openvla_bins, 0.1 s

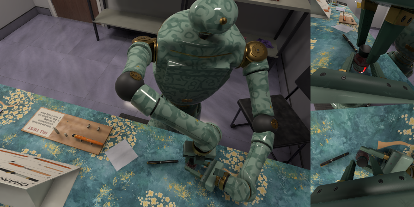R 154 231 752, -6 61 79, 99 12 -3, 42. L 151 254 785, -77 -27 58, 60 -62 51, 45. Base. Camera 1563, 3 -61 -79

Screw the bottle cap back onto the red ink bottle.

128 128 127 130 101 95 98 128 128 128 128 128 128 83 128 128 128
